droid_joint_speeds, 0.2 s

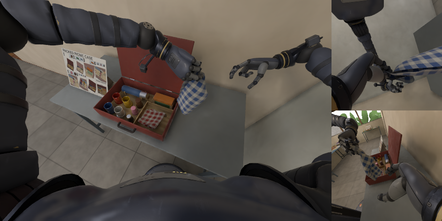R joints 80 73 -84 74 149 -83 -26, 473 -357 381, -50 61 -62, 78 63 0, 71, tips 15 4 125, 23 90 125, 6 89 125, -10 41 66, -21 39 59. L joints 112 17 -116 91 6 47 15, 447 -142 442, 21 -84 -50, 97 24 0, 0, tips 13 -41 124, 24 -47 125, 7 -53 126, -10 -43 56, -22 -42 51. Torso joints 830. Base. Head -3 58. Camera 119 -4 727, 53 -3 -85, -5 -100 0

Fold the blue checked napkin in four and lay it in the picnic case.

[0.00, 0.00, 0.00, 0.00, 0.00, 0.00, 0.00, 0.26, 0.000, 0.000, 0.000, 0.000, 0.000, 0.000, 0.000, 0.000, 0.000, 0.000, 0.000, 0.000, 0.000, 0.000, 0.000, 0.00, 0.00, 0.00, 0.00, 0.00, 0.00, 0.00, 1.00, 0.000, 0.000, 0.000, 0.000, 0.000, 0.000, 0.000, 0.000, 0.000, 0.000, 0.000, 0.000, 0.000, 0.000, 0.000, 0.000, 0.000, 0.000, 0.00, 0.00, 0.00]
